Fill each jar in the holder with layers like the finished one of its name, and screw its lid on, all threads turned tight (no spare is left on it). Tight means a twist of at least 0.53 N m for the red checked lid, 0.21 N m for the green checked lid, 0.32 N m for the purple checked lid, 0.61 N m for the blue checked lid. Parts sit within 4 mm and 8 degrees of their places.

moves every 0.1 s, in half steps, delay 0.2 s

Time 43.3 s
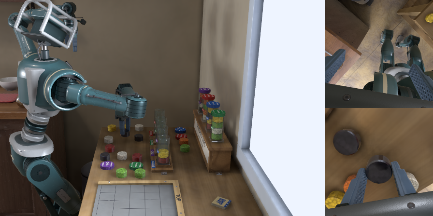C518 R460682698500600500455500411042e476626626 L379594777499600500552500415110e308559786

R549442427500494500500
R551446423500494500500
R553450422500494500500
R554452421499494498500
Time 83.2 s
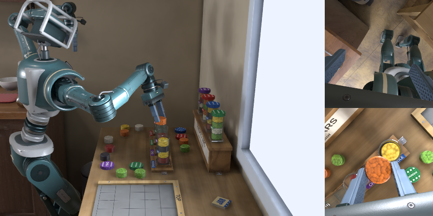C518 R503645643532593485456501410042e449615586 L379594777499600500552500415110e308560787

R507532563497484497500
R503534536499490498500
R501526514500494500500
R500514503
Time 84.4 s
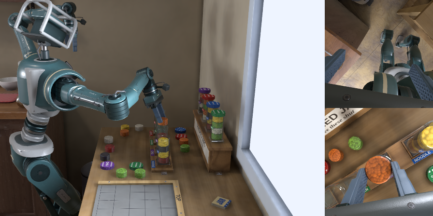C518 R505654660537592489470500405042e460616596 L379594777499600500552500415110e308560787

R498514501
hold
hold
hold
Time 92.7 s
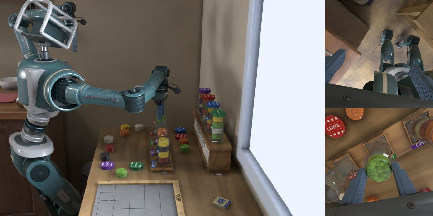C518 R503660690500600500478500402048e475617621 L379594777499600500552500415110e309560786

R497490500
R490474500500498500500
R471466503500496503500
R445472505500492503500
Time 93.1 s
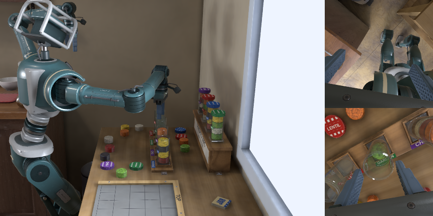C518 R502658690500600500478500402056e475617621 L379594777499600500552500415110e309560786

R423488506500488503500
R408506507499486506500
R399522509499486506500
R399532509499486506500
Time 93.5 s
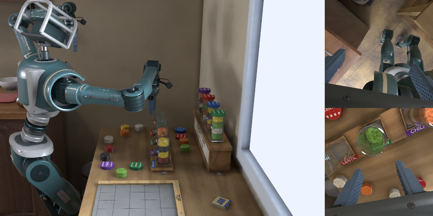C518 R490654691499600500485500401056e475616620 L379594777499600500552500415110e309560786

R398538507499486506500
R401540508501486507500
R404544508501486507500e503512510
R407548508499486506500
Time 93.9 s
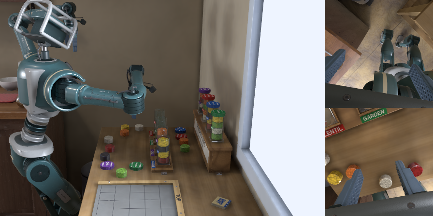C518 R469660693495600500495499400056e475618619 L379594777499600500552500415110e309560786

R409552508499486506500
R414558508501486507500
R428562506501488507500
R445562505501488504500
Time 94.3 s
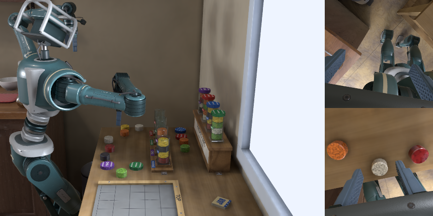C518 R450671695491600499505499400056e476622623 L379594777499600500552500415110e308559787

R464554503501490504500
R481544502
R493528501
hold
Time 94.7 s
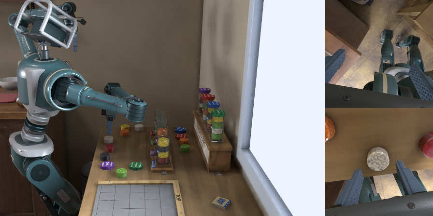C518 R439683696488599498513500401056e476630628 L379594777499600500552500415110e308560787

R500502500
hold
hold
R503512500
R504524502
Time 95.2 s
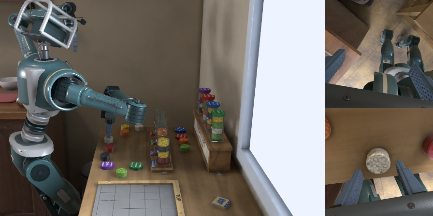C518 R438686696488599499513500401056e476632628 L379594777500600500552500415110e308560787

R504528502
R501524502500498500500
hold
hold
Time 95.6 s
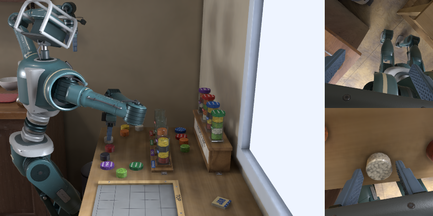C518 R439690696488599499513500401056e475634628 L379594777499600500552500415110e308560787

R500500500
hold
R500500500500500500484
hold
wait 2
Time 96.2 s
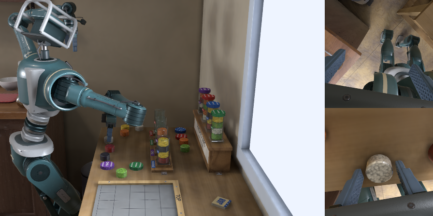C518 R439691696488599498514500401052e475634628 L379594777499600500552500415110e308560787

R500496500
R504478499
R512456498
R529434497
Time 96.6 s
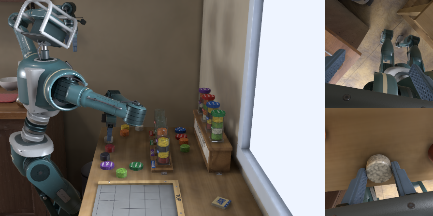C518 R439691696488599498514500401042e475634628 L379594777499600500552500415110e308560787

R547420495
R566418493
R579424493
R586430492e497460480
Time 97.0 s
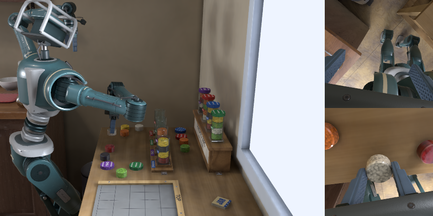C518 R445678696488599499514500401042e476628626 L379594777499600500552500415110e308560787

R589434493e497464484
R591438492e498474491
R593442492e499478493
R596448492
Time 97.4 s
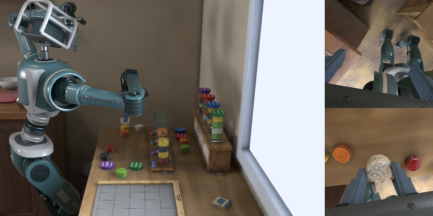C518 R462663694488599499514500401042e475620621 L379594777500600500552500415110e309560786

R599452492500500497500
R602458493e504468515
R602466493e505464519
R589488493
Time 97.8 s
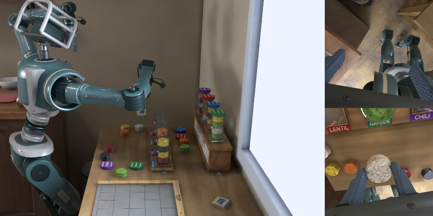C518 R482652692487599499514500401042e475615621 L379594777499600500552500415110e308560787

R570512495
R543528496
R520532499
R506522501
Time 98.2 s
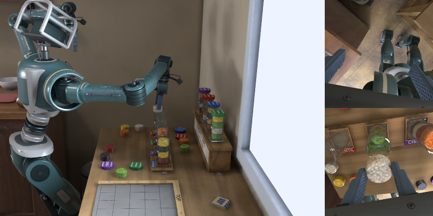C518 R501649690487599499513500401042e476611625 L379594777500600500552500415110e308560786

hold
hold
hold
R499514498
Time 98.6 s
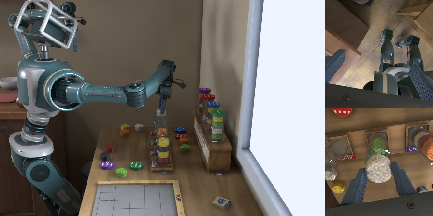C518 R503653690488599498514500401042e477613625 L379594777499600500552500415110e308560786

R499530498
R499534498
R498524501
R500512500
hold
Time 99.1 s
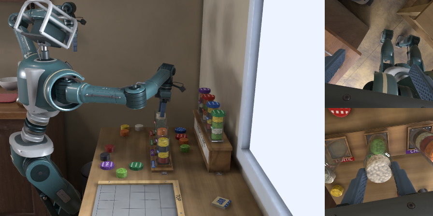C518 R503658690488599499514500401042e476615624 L379594777499600500552500415110e308560786

hold
R500500500
R500500500500500500514
hold
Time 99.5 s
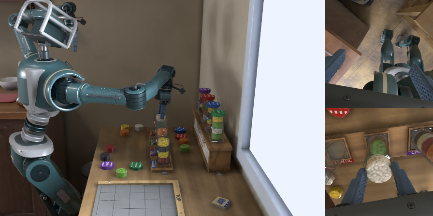C518 R503659690488599498514500401042e476615624 L379594777499600500552500415110e308560786

hold
hold
R499498498
R497482493500502500500
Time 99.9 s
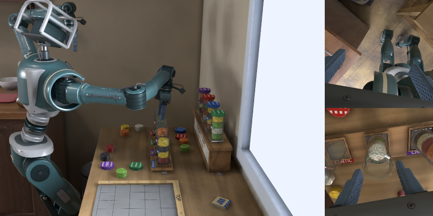C518 R503659690488599498514500401056e476615624 L379594777499600500552500415110e308560786

R491466482
R478466456500504497500
R466476432500506497500
R458492413500508497500
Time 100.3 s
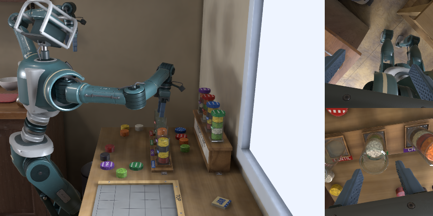C518 R502655687489599499512500401056e476614623 L379594777499600500552500415110e308560786

R453506407499508498500
R452518405499508498500
R452522405500508497500
R455526405500508497500
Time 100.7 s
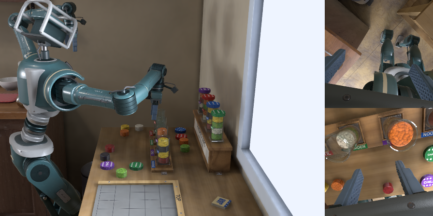C518 R493654669491600499507500400056e468615606 L379594777499600500552500415110e309560786

R455530408499508498500
R455532408499508498500
R455532408499508496500
R455534408499508496500
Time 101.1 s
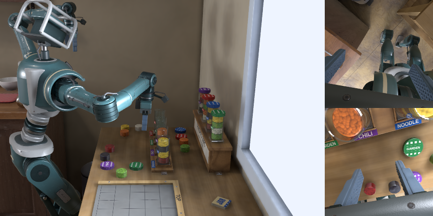C518 R483659650493600500501500400056e451616588 L379594777499600500552500415110e309560787

R456536410500508497500e390496449
R457538411500508497500
R458540413500508497500
R458546413500508497500
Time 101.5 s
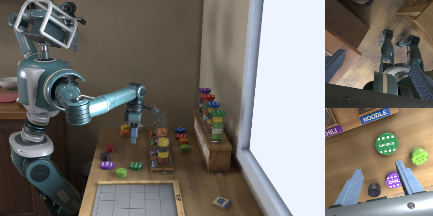C518 R474667630496600500495500400056e429614575 L379594777499600500552500415110e309560787

R461550419500508497500e399492489
R468554431500508497500e419498495
R476554448500506497500e443502499
R488548469500504497500
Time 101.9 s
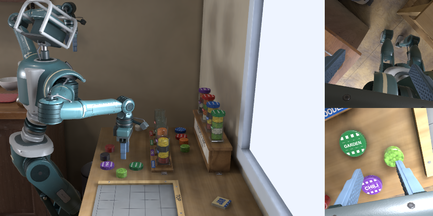C518 R465676613499600500490500401056e406613571 L379594777500600500552500415110e308560787

R493538485
R499520496
hold
R500500500
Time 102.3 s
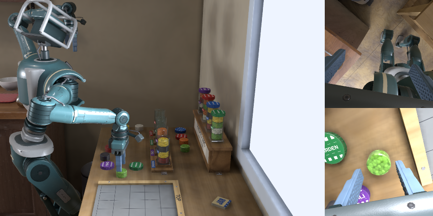C518 R462686607500600500487500401056e398613571 L379594777499600500552500415110e308560787

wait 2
R501510502
R503520503
R501524502
R500520500
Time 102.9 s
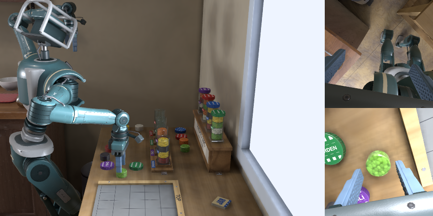C518 R462687607500600500487500401056e399613571 L379594777500600500552500415110e308560787

R500512500
hold
hold
hold
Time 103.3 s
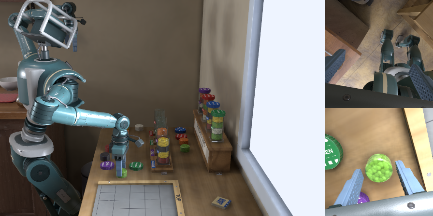C518 R462691607500600500487500401056e401613571 L379594777500600500552500415110e308560787

R500500500500500500484
hold
hold
hold
hold
